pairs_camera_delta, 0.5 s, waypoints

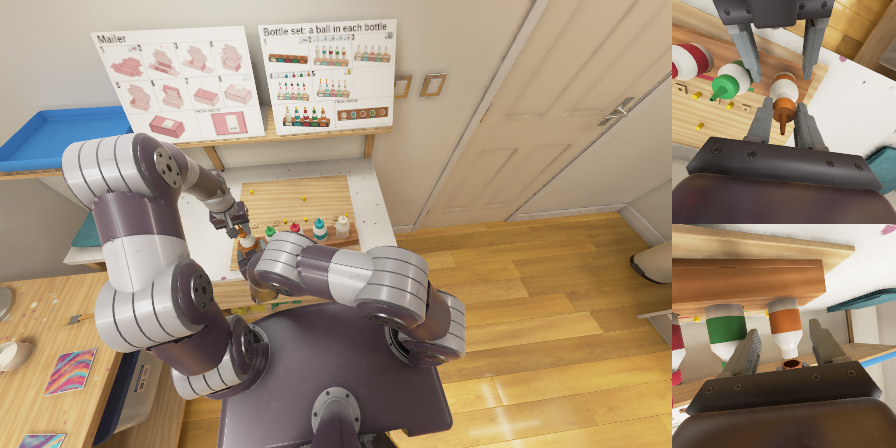R -287 87 775, -45 -38 81, -86 43 -27, 68. L -309 25 739, -1 52 86, -96 24 -16, 32. Base. Camera 804, 0 -55 -84

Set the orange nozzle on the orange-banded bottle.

R: position x=-19 y=-14 z=+32 | L: position x=-1 y=+0 z=+13 rotation rx=-6.6 ry=+1.6 rz=-1.1 grip=-10 | base forward=+0 left=+0 turn_left=+0.0
